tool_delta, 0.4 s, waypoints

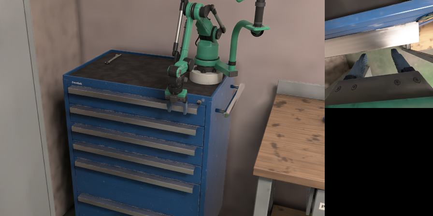R 67 623 1381, 10 96 26, 93 0 -36, 53. Camera 1543, 1 41 91, 100 -1 0

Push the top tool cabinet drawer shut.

R506500502
